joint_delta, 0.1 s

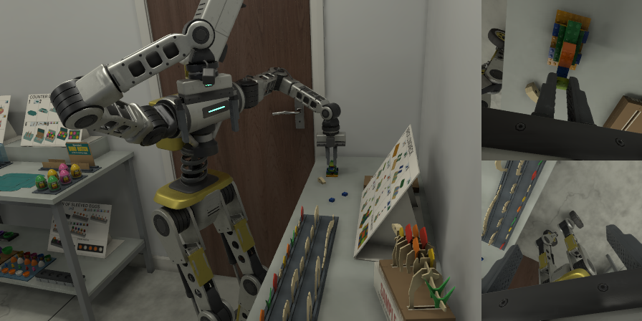R joints 136 58 -99 109 -57 110 -101, 340 -259 418, 0 0 -100, -41 -91 0, 110. L joints 84 107 -110 114 81 -66 -58, 244 493 67, 0 0 -100, 92 40 0, 15. Torso joints 439. Base. Camera 950 -854 651, -62 70 -34, 77 63 -10

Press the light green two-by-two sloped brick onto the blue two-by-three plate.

L495494488490502519495485 B500500500
